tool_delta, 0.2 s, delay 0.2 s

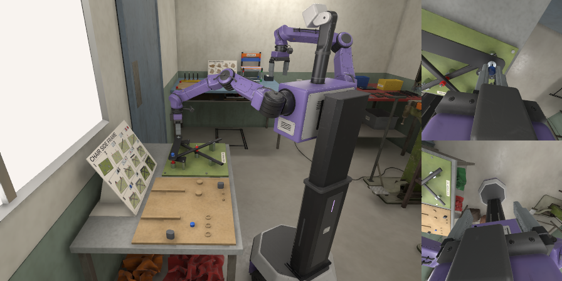R 388 238 1455, 0 100 0, 88 0 47, 94. L -194 581 1402, 0 100 0, -17 0 99, 17. Base. Camera 702, 0 41 91, 100 -1 0

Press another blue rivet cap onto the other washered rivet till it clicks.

R500500500 L499501514500500500484 B500500500
